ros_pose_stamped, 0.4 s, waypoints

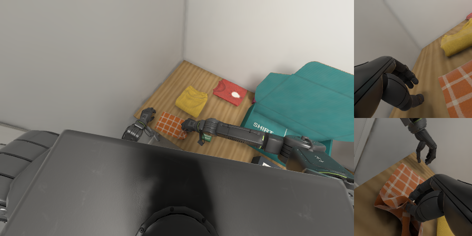R 340 -3 860, 3 9 -100, 33 94 9, 0, tips 14 38 102, 18 50 105, 3 49 105, -11 45 102, -23 46 92. L 406 217 852, 47 -12 -88, -88 3 -47, 19, tips 13 -23 104, 17 -55 105, 4 -55 105, -10 -55 102, -23 -58 92. Base. Camera 110 11 1537, 40 7 -91, 18 -98 0
right_pose: {position: {x: 0.3403, y: -0.0029, z: 0.8597}, orientation: {x: 0.168, y: 0.985, z: 0.046, w: 0.006}}
right_gripper: {position: 0.0000}
right_thumb: {thumb_x: 0.0144, thumb_y: 0.0383, thumb_z: 0.1019}
right_index: {index_x: 0.0184, index_y: 0.0499, index_z: 0.1052}
right_middle: {middle_x: 0.0033, middle_y: 0.0494, middle_z: 0.1045}
right_ring: {ring_x: -0.0109, ring_y: 0.0448, ring_z: 0.1025}
right_little: {little_x: -0.0231, little_y: 0.0461, little_z: 0.0916}
left_pose: {position: {x: 0.4056, y: 0.2169, z: 0.8519}, orientation: {x: -0.662, y: 0.707, z: -0.211, w: 0.132}}
left_gripper: {position: 0.0195}
left_thumb: {thumb_x: 0.0126, thumb_y: -0.0231, thumb_z: 0.1040}
left_index: {index_x: 0.0174, index_y: -0.0550, index_z: 0.1049}
left_middle: {middle_x: 0.0036, middle_y: -0.0554, middle_z: 0.1052}
left_ring: {ring_x: -0.0104, ring_y: -0.0555, ring_z: 0.1022}
left_little: {little_x: -0.0235, little_y: -0.0576, little_z: 0.0922}
base: {forward: 0.0000, left: 0.0000, turn_left: 0.000}

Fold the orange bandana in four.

right_pose: {position: {x: 0.3489, y: 0.0300, z: 0.8737}, orientation: {x: 0.154, y: 0.988, z: 0.021, w: 0.000}}
right_thumb: {thumb_x: 0.0147, thumb_y: 0.0496, thumb_z: 0.0965}
right_index: {index_x: 0.0172, index_y: 0.0392, index_z: 0.1011}
right_middle: {middle_x: 0.0031, middle_y: 0.0452, middle_z: 0.1025}
right_ring: {ring_x: -0.0109, ring_y: 0.0447, ring_z: 0.1025}
right_little: {little_x: -0.0230, little_y: 0.0465, little_z: 0.0916}
left_pose: {position: {x: 0.4058, y: 0.2169, z: 0.8516}, orientation: {x: -0.662, y: 0.707, z: -0.211, w: 0.132}}
left_gripper: {position: 0.0196}
left_thumb: {thumb_x: 0.0127, thumb_y: -0.0229, thumb_z: 0.1040}
left_index: {index_x: 0.0174, index_y: -0.0543, index_z: 0.1048}
left_middle: {middle_x: 0.0030, middle_y: -0.0550, middle_z: 0.1052}
left_ring: {ring_x: -0.0103, ring_y: -0.0553, ring_z: 0.1021}
base: {forward: 0.0001, left: 0.0000, turn_left: 0.000}
